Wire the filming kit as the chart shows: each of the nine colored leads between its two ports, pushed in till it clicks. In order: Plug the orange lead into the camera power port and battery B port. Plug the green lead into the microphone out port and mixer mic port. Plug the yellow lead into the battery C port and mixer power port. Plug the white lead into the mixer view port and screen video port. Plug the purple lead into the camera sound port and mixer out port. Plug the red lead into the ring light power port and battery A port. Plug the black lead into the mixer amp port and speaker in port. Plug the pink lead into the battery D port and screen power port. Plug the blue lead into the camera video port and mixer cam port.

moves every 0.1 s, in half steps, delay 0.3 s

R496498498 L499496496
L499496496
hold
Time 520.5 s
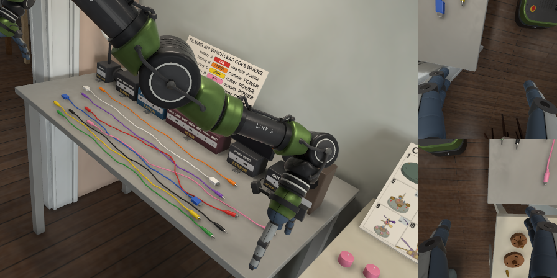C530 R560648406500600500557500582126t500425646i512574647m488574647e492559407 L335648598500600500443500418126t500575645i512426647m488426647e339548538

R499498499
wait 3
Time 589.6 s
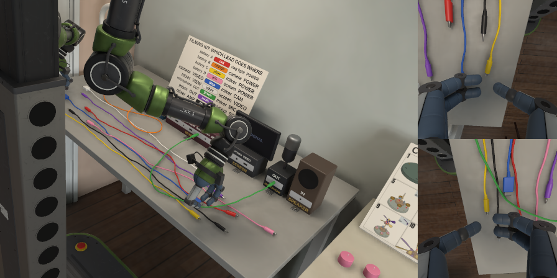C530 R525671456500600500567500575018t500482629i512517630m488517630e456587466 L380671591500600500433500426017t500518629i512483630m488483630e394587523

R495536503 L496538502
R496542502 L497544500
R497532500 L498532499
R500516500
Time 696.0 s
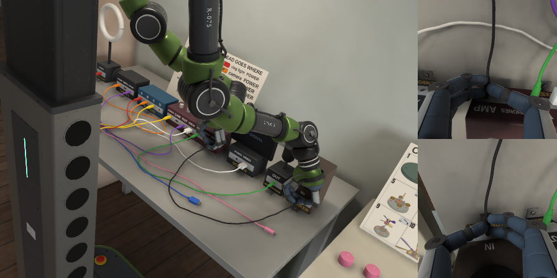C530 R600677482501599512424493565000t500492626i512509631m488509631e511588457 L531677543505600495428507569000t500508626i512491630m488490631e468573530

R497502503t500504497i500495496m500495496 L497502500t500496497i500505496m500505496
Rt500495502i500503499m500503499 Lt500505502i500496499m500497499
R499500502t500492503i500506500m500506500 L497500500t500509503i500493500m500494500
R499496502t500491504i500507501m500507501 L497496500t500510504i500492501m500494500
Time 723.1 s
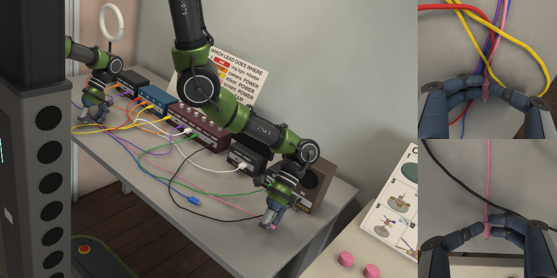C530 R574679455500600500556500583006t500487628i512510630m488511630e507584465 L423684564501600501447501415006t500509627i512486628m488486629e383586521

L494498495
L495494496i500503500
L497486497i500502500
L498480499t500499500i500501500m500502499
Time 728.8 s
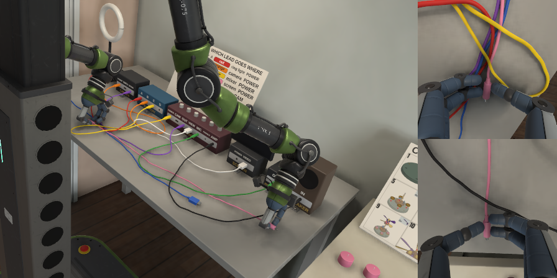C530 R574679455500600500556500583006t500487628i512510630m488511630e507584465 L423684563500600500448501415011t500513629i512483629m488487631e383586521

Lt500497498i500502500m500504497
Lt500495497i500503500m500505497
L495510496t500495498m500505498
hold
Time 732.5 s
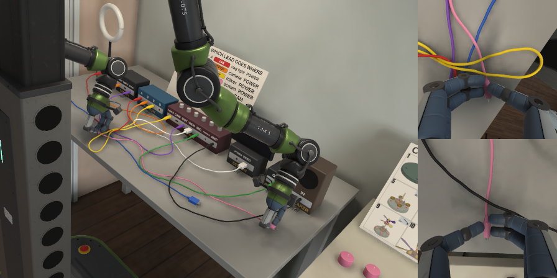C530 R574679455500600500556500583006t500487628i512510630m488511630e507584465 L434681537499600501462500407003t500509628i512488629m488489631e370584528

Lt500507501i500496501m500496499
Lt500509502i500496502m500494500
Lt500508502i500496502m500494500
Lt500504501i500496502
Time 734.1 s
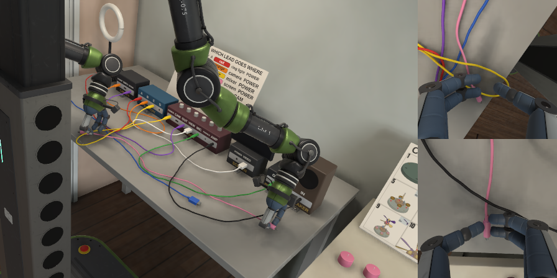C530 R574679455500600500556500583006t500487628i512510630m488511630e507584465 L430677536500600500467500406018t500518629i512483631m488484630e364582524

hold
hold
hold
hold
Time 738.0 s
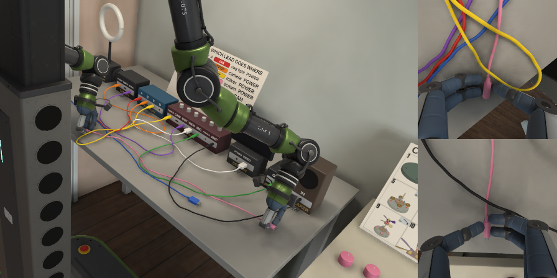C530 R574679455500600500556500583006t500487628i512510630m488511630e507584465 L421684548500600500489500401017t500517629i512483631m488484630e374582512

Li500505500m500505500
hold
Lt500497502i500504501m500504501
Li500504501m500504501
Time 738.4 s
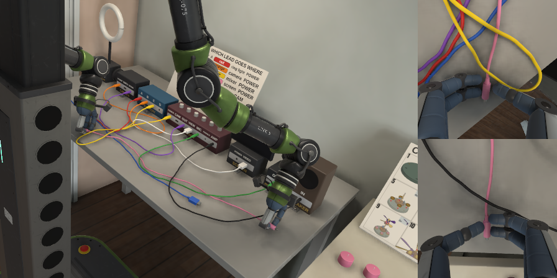C530 R574679454500600500556500583006t500487628i512510630m488511630e507584465 L421684548500600500490500401014t500516628i512485630m488485630e374582512

Lt500503502i500504501m500499501
Lt500502501i500501500m500501500
Lt500499500i500501499m500502499
Lt500496499i500502498m500503498
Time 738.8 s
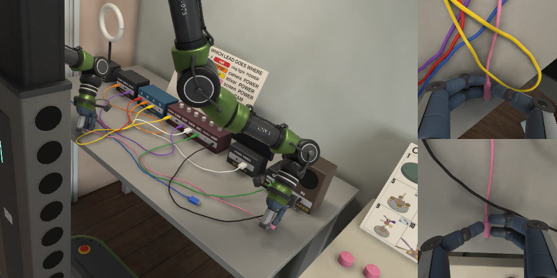C530 R574679454500600500556500583006t500487628i512510630m488511630e507584465 L421684548500600500489500401007t500513628i512490631m488489631e374582512

Lt500495498i500503498m500504498
Lt500495499
hold
hold
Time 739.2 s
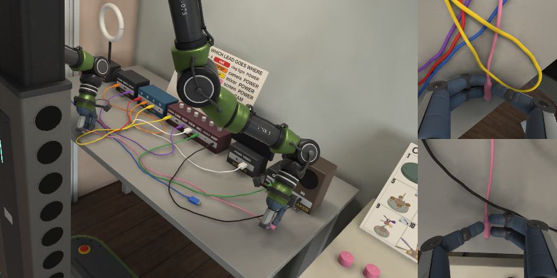C530 R574679454500600500556500583006t500487628i512510630m488511630e507584465 L421685548500600500489500401006t500513627i512490630m488489630e374582512

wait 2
L497504500
L497502500
L497500500
hold
L497496500
L497492500
L497484500
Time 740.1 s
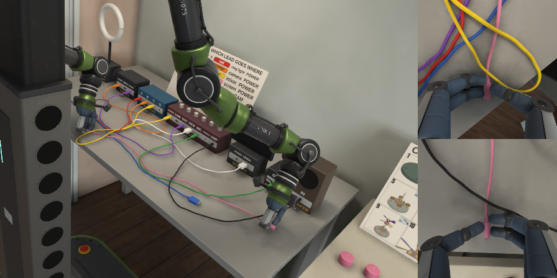C530 R574679455500600500556500583006t500487628i512510630m488511630e507585465 L421684548500600500489500401005t500512628i512490630m488489630e374582512

L499480502
L500476500
L498478499
L498484499
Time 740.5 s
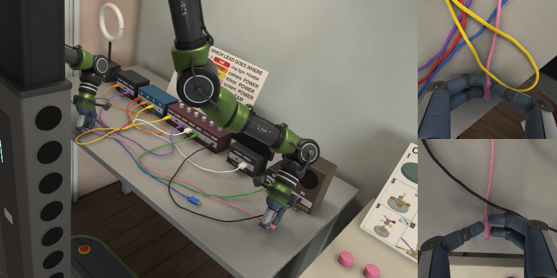C530 R574679455500600500556500583006t500487628i512510630m488511630e507584465 L421682548500600500489500401006t500512628i512490630m488489630e374582511

hold
hold
hold
R496494505500494500500t500504498m500497498 L502496504500512500500t500495497i500505498m500505498
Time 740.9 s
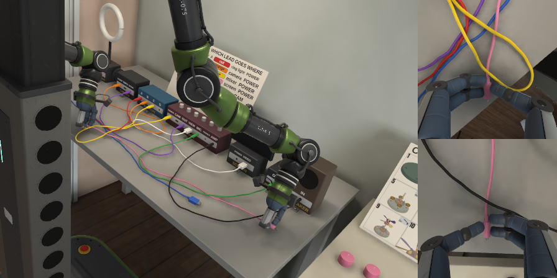C530 R574679455500600500556500583006t500487628i512510630m488511630e507584465 L421679548500600500489500401006t500512628i512490630m488489630e373581510

R492490509500486500500t500507496i500495497m500494497 L506492505500522500500t500491494i500508496m500508496
R485482521500478500500t500508495i500493496m500493496 L515484513500534500500t500489493i500509495m500510495
R479474532500474500500t500508496 L523478519498538499500i500509495
R475470539497472500500 L529474525498542499500
R472470542497470500500 L532472524500544497500m500510495
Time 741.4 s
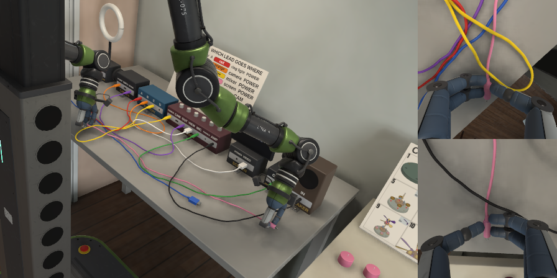C530 R574678456500600500552500585005t500488628i512510630m488510630e505585466 L422679549500600500482500402004t500512627i512491630m488490630e372582512

R472472542497470500500 L532474524503544497500
R471474544500470500500 L533474526505544497500
R471476544500470500500 L533476526508542494500
R470478545500470500500 L533476526509542492500
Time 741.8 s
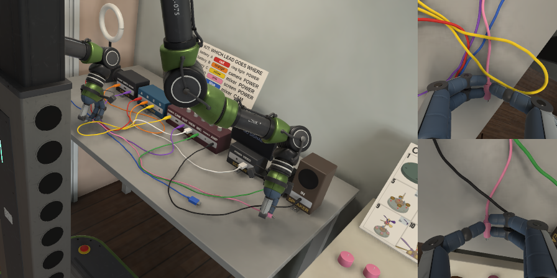C530 R569673463500600498535502594005t500488628i512510630m488510630e496587467 L427674553501600500455501410004t500511627i512491630m488490630e374584518

R471480546500472500500 L532480524509542489500
R468482547499472502500 L533480526509544489500
R471484546499470502500 L535484527509544489500
R468488547500470500500 L536486528509546492500
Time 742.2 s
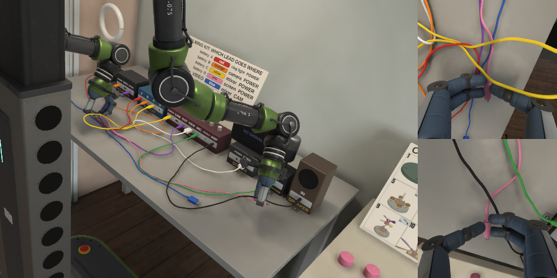C530 R565669471500600498518502598005t500488628i512510630m488510630e489588466 L433670558506600504435507424004t500511627i512491630m488490630e375585522

R470490548500470500500 L536488528508546494500
R469492549500472500500 L536490528507546495500
R472494549500470500500 L538492529505546497500
R470496548500470500500 L538496529504546498500
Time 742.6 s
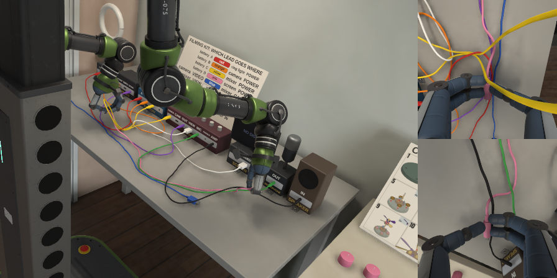C530 R560667479500600497501503600005t500488628i512510630m488510630e483589465 L440667563513599506418514445004t500511627i512491630m488490630e377586525

R468496547500470500500 L538496529502548501500
R470496548499472502500 L538498529502548504500
R469498549500472503500 L540498531500546506500
R469500549502472501500 L540500531501544508500
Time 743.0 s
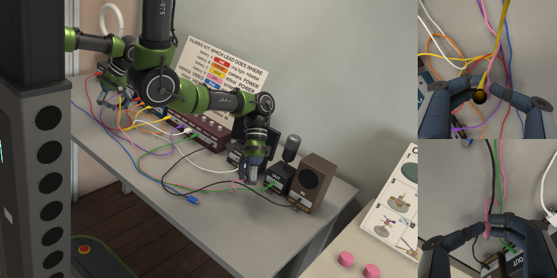C530 R556666486501600496486504599005t500488628i512510630m488510630e480589464 L446666567515599505407516466004t500511627i512491630m488490630e382587529

R467502548500470500500 L540502531499544510500
R468502547500470500500 L541504529500542513500
R470504548500470500500 L539506528498540514500
R470506548500470500500 L539508528499538517500
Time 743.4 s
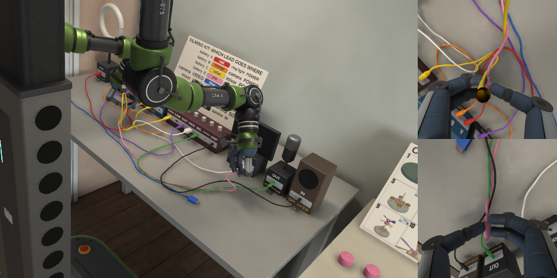C530 R550666496501600496467504594005t500488628i512510630m488510630e478589463 L453667573512599501401512496004t500511627i512491630m488490630e390588534

R473510548499470502500 L538510529498540512500
R474512549499470502500 L538514529500542506500
R482516550499472502500 L535516527500544500500
R489518551502472501500 L533520526500544500500
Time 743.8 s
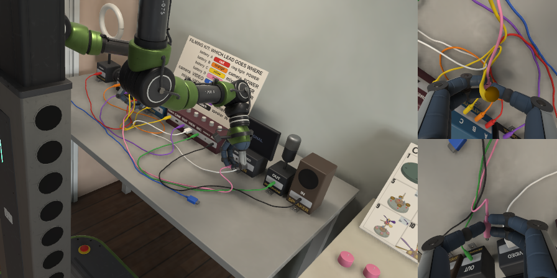C530 R546667503502600495453505588004t500488628i512510630m488510630e478589462 L459668577504600498401504516004t500511627i512491630m488490630e401589539

R498524548502472501500 L532524524501544498500
R508528543502470501500 L532526524501544498500
R513528537500470500500 L529524522501544498500
R517524533500470500500 L526520519501542498500
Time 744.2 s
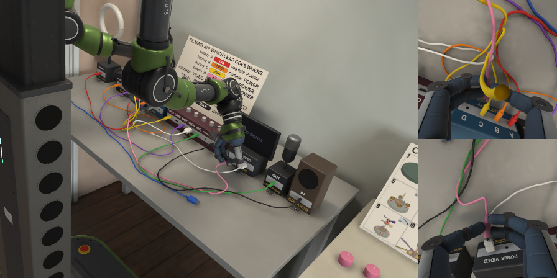C530 R543671512502600495437505578004t500488628i512510630m488510630e480589465 L466671583502600497410503544004t500511627i512491630m488490630e407588542

R515518526500474500500i500493496m500493496 L520516517501540498500
R513512522500478500500m500493497 L515510513501534498500
R507506514500486500500 L511506509501522498500
R505502510 L508502506
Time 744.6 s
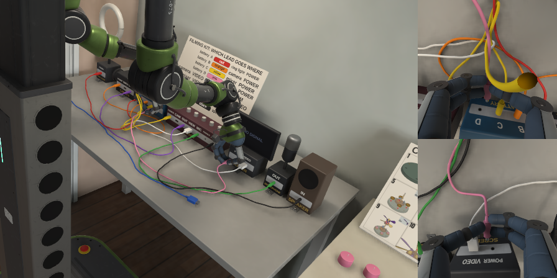C530 R546675519502600495425505566004t500488628i512510630m488510630e483588469 L471676586501600496424503565004t500511627i512491630m488490630e410588543

R505502507 L503502505
R506500505 L505500507
R505500504
hold
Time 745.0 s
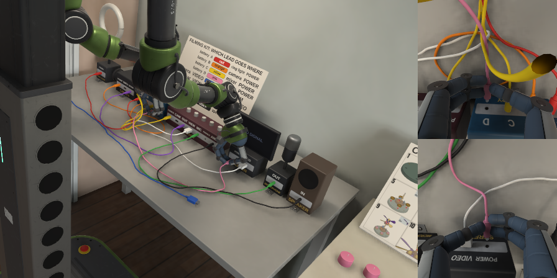C530 R547676520502600494421505561004t500488628i512510630m488510631e484588470 L472676587501600496430503572004t500511627i512491630m488490630e411587544

hold
hold
hold
hold
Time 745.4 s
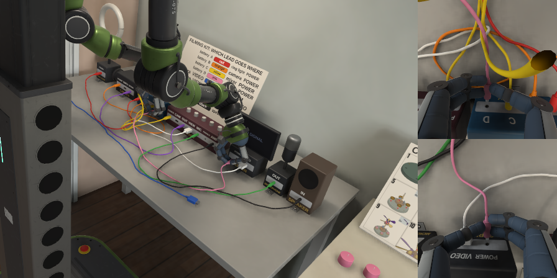C530 R548676521502600495421505561004t500488628i512510630m488510631e485588471 L473677588501600497430503572004t500511627i512491630m488490630e412587544

hold
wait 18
R503500503501496498500 L503500505497502500500
R508500506 L508500509
R509500511 L511500512
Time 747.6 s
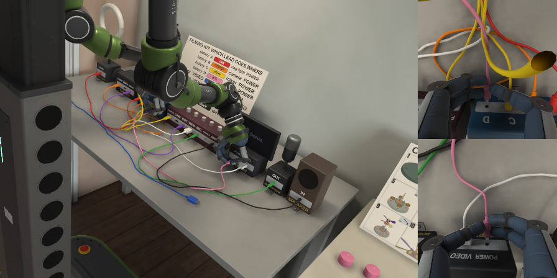C530 R548676521502600495421505561004t500488628i512510630m488510631e485588471 L473677588501600497430503572004t500511627i512491630m488490630e412587544

R509500511500498500500 L511498512
R509500511 L509498511
R509498511 L509498511
R509496511 L509498511
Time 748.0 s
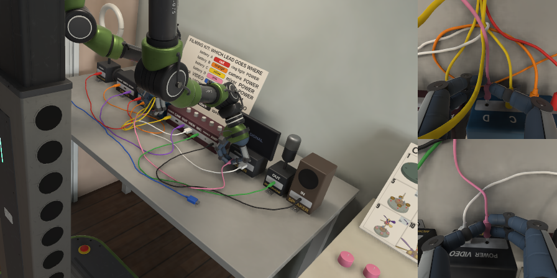C530 R549677522503600495420505559004t500488628i512510630m488510631e486588472 L474677590501600495431504572004t500511627i512491630m488490630e414587546

R510496513t500509495i500492496m500492496 L511498512
R511496515t500510494i500491495m500491495 L514496514
R514496517t500511493i500490494m500490494 L514496517
R516496519 L517496520
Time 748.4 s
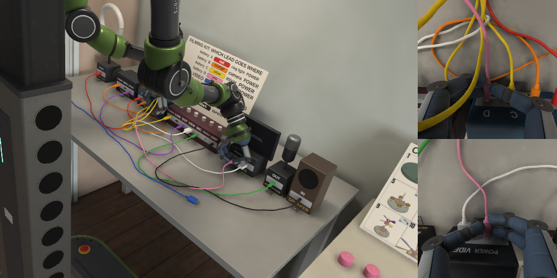C530 R551677524503600495419505559004t500489628i512510630m488510631e487588474 L475677591501600495431504572004t500511627i512491630m488490630e416586547

R517494520 L519496521
R517494520t500510494 L520494520
R513496516
R507496511 L511494509
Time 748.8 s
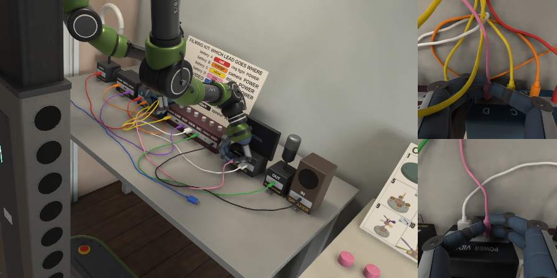C530 R551677524502600494419505559004t500489627i512510630m488510631e489587476 L476676592501600495431504572003t500511627i512491630m488490631e418586548

R503498505 L506496505
R499500502 L502498501
R497500497 L497500497
R496500499 L497500497
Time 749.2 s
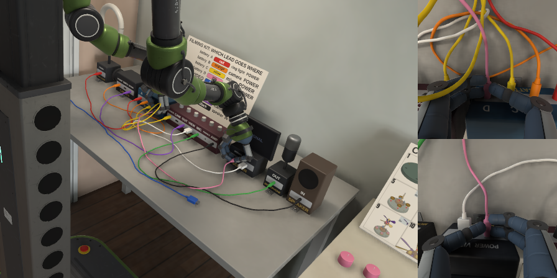C530 R552676525503600495419505559004t500490627i512510630m488510631e489587476 L477676592501600495431504572003t500511627i512491630m488490631e418586548

hold
hold
Lt500490494i500509495
Rt500506496i500494496m500494496 L500500500t500494497i500505497m500507496
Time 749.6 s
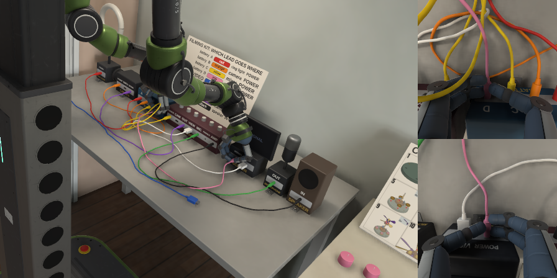C530 R552677525503600495419505559003t500489627i512510630m488510630e488588475 L477677592501600495431504572003t500511627i512491630m488490631e417586547

Rt500499501i500501499m500501499 Lt500501500i500498499m500499498
R500498500t500494502i500506500m500506500 L500498500t500506503i500493501m500494500
R500494500t500493502i500507500m500507500 L500494500t500507503i500493501m500494500
R498490499t500493502 L498488499t500507503i500493501m500494501
R497484497t500493501i500507500m500507500 L498480499t500507500i500493500m500494500
R494478492i500504500 L497466497
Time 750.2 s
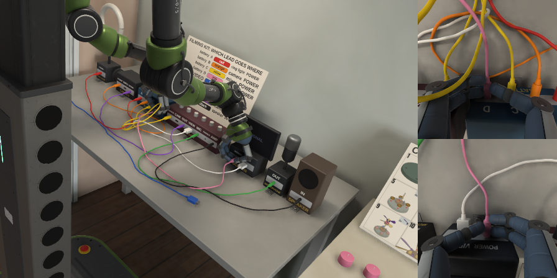C530 R552676525503600495419505559012t500485628i512514630m488514630e488588475 L477676592501600495431504572012t500515629i512486630m488486630e417586547

R490468481m500503500 L494440498i500497500m500497500
R486462467500502500500t500499500 L490416499500498500500t500501500
R483464452500512500500 L472406505500488500500
R481474442501522498500 L451412511500476500500
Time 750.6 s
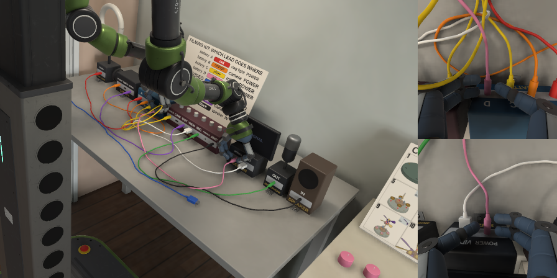C530 R551673524503600495419505559025t500478629i512520630m488520630e486588473 L477671592501600495431504572025t500522629i512480631m488480630e414587546

R479484438503534500500 L425434521500464500500
R478492437503542500500 L407458526500458500500
R475494437503546500500 L394480526500454503500
R472496437503548500500 L390496525500452503500
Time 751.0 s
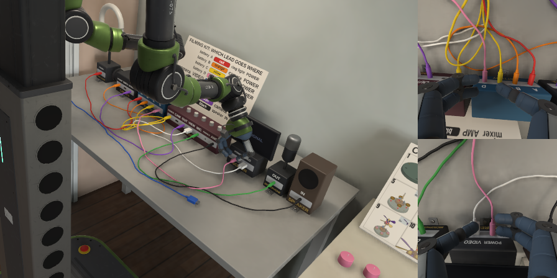C530 R549669517503600495424505565025t500478629i512520630m488520630e481589466 L472658593502600496425504566025t500522629i512479631m488480631e408588543

R468500436503548500500 L391508521500450503500
R466502438502548501500 L391516518502450501500
R465504439502548501500 L391522515502450501500
R462504442502548501500 L391522515502452501500
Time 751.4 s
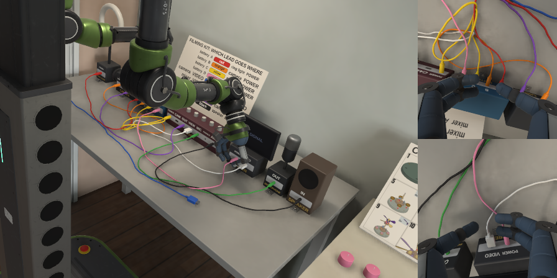C530 R545668506502600497444503583025t500478629i512520630m488520630e477589461 L455655598503600496410504544025t500522629i512479631m488480631e400589540

R462504442503548500500 L391524515502452501500
R462504442503546500500 L391524515502452501500
R461504441503546500500 L391524515502450501500
R461504441503548500500 L390524512502450501500
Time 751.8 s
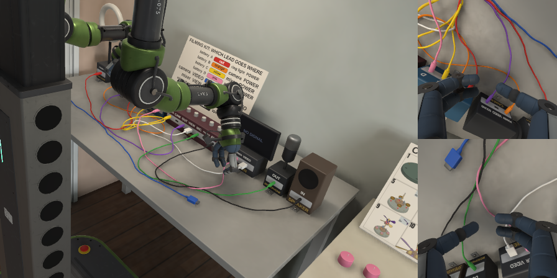C530 R539668496501600498470502595025t500478629i512520630m488520630e472588457 L436658601504600497401504517025t500522629i512479631m488480631e395589535

R461504441503548500500 L390524512502452501500
R462506442503548500500 L392524513503452503500
R462510442502548501500 L391524515502452504500
R464516446502548501500 L391524515500452503500
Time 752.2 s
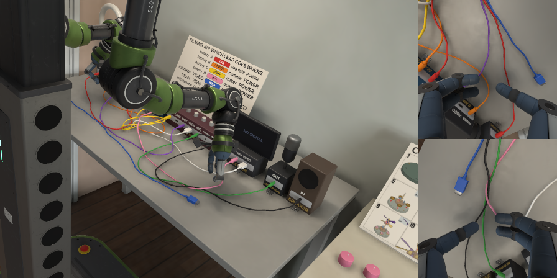C530 R532669485501600501501499600025t500478629i512520630m488520630e466587453 L416663604504600499401504484025t500522629i512479631m488480631e394588531

R469524453502548501500 L391526515500452503500
R476530464503546500500 L395530516502452501500
R484528476501542498500 L407538514502450501500
R490524484501536498500 L426542511502452501500
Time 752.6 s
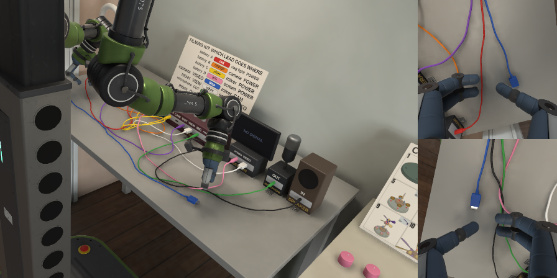C530 R526672476501600502528498596025t500478629i512520630m488520630e460586453 L397667607504600500410504457025t500522629i512479631m488480631e396589532

R495516490500524500500 L450540507500456503500
R498512496 L471532504500462503500
R500506497 L486522501502474501500
L492512501
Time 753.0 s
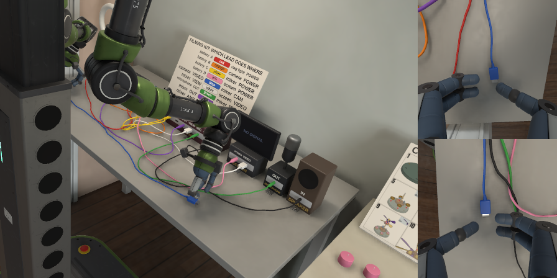C530 R524676473502600503547497588025t500478629i512520630m488520630e459586454 L384673609504600502423504436025t500522629i512479631m488480631e397589538

R500500497 L496506499
hold
hold
hold
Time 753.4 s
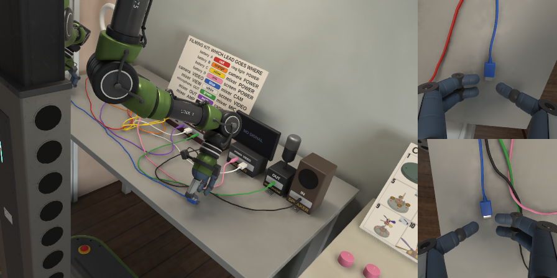C530 R523677473501600502550497586025t500478629i512520630m488520630e459586455 L382677609503600503433504426025t500522629i512479631m488480631e397589541

hold
hold
R501500498
R501502498
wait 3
R489504504 L508506491
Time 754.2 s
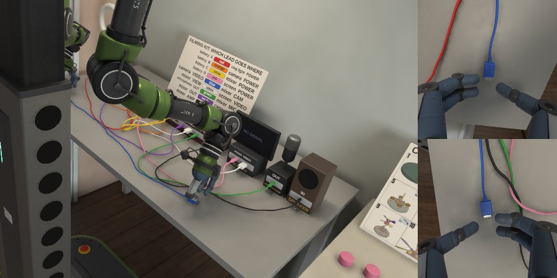C530 R524677473501600502550497587025t500478629i512520630m488520630e459586455 L381677609503600503433504426025t500522629i512479631m488480631e397589541

R478512510 L518514481500498500500
R469524515500498500500 L523526475
R469534515 L523532475500498500500
R478534510500496500500 L515532482500498500500
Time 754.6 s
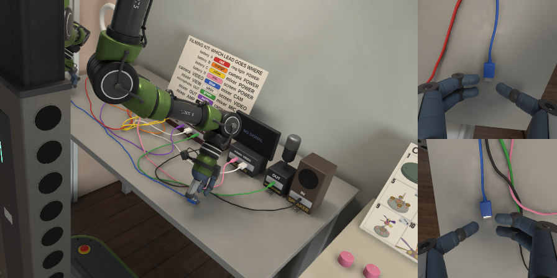C530 R522678473501600502550497587025t500478629i512520630m488520630e459586454 L383678608503600503433504425025t500522629i512479631m488480631e397589540

R488528505 L509526489500496500500
R496516502 L503516497
R500508500 L500510500
R500504500503500500500
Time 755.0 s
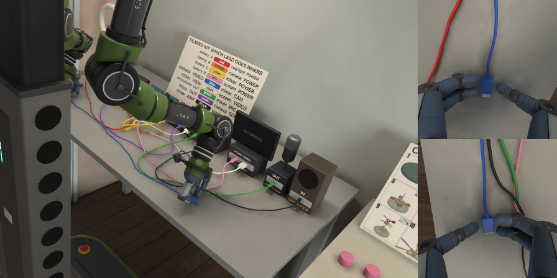C530 R518683476501600502548498587025t500478629i512520630m488520630e460586453 L386683605502600502435503425025t500522629i512479631m488480631e397589540

Rt500500501 Lt500500501
R502504501
Rt500503501i500496500m500496500 Lt500497502i500504500m500504500
Rt500504501m500495500 Lt500497501i500505500m500505500
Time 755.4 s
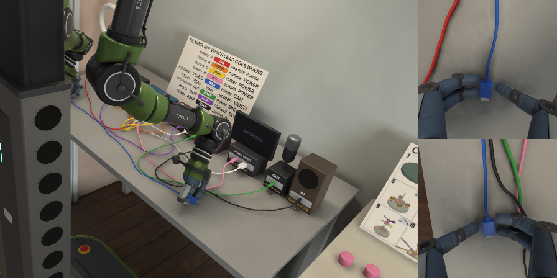C530 R518684475501600503548497587024t500479628i512520630m488520630e460586453 L386684605502600502435503424024t500521628i512479631m488480631e397589540

Ri500496500 Lt500497501i500505500m500505500
Rt500504501i500495500m500495500 Lt500496501i500505500m500505500
Rt500498501m500501500 Li500505500m500502500
Rt500500501i500500499m500499500 Lt500502501i500505500m500500499
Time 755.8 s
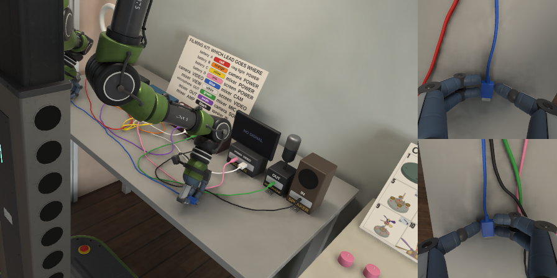C530 R518684475501600503548497587017t500482628i512516630m488517631e460586453 L386684605502600502435503424017t500519628i512484631m488484631e397589540

Rt500502499i500499499m500498499 Lt500500501i500501499m500502499
Rt500504498i500498498m500496498 Lt500498499i500501498m500504498
Rt500505498 Lt500495498i500502498m500505498
Ri500497499
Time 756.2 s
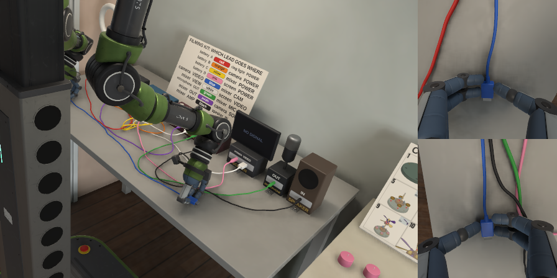C530 R518684475501600503548497587017t500482628i512516630m488516631e460586453 L386684605502600502435503424016t500518628i512487631m488484631e397589540

Li500502499
Li500502499
hold
hold
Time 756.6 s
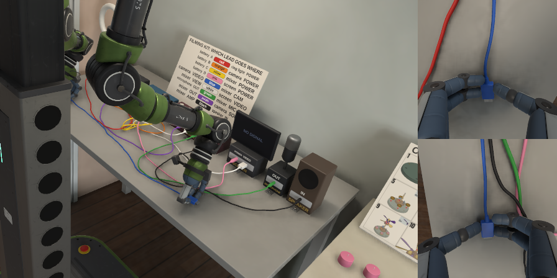C530 R518684476501600503548497587015t500483627i512515630m488516630e460586453 L386684605502600502435503424013t500517627i512488629m488485630e397589540

hold
L500502500
R500500500 L500500500
R500496500 L500496500
R500490500 L500490500
R500482500 L500482500
R501476498t500502500m500498499 L498476499
R500472497 L498472499
R500472497 L500472497
